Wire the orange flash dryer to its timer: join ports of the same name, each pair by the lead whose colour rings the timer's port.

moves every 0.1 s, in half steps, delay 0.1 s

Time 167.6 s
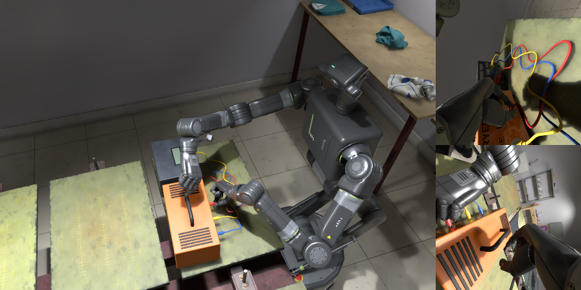C547 R476770447455584470554499416017t515524624i515570626m506543574r490540566l479539559e526758533 L504807458443580485525500403000t517466625i517448625m507457572r490459564l479460558e592800402

hold
L482500490
L481502493
L480502494
hold
L482498495
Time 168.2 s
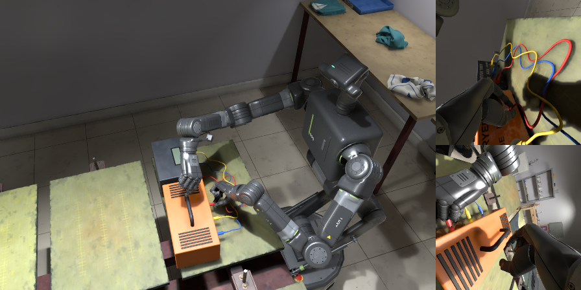C547 R476770447455584471554499416017t515524624i515570626m506543574r490540566l479539559e526758533 L504808458442580485525500403000t517465625i517447626m507457572r490459564l479460558e592800402

hold
L486498493
hold
hold
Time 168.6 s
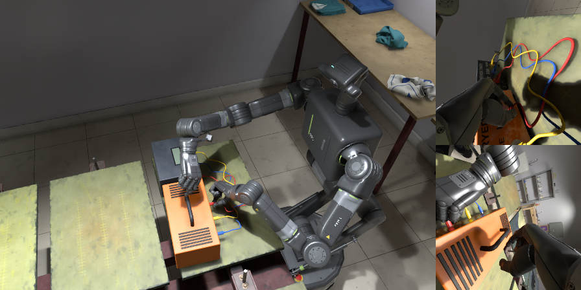C547 R475770447455584471554499416017t515524624i515570626m506543574r490540566l479539559e526758533 L503808459442580485525500403000t517465625i517447626m507456572r490459564l479460558e591800402

L498500495t499498500i500501500
L507500497t500501500i500501500
L511500500i500499500
L512500503t501503500
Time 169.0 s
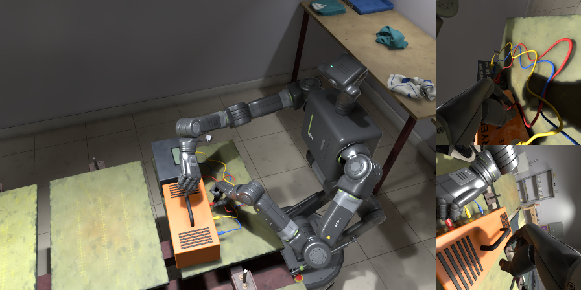C547 R475770447455585471554499416017t515524624i515570626m506543574r490540566l479539559e526758533 L504808458442580484525500403000t517465625i516445626m507456572r490459564l479460558e592800402

L512492503t500503500i500499499
L512478501t500504500i500498499
L513466490t499507500i499490499m500500501r500500501l500500501
L514464474t499504500
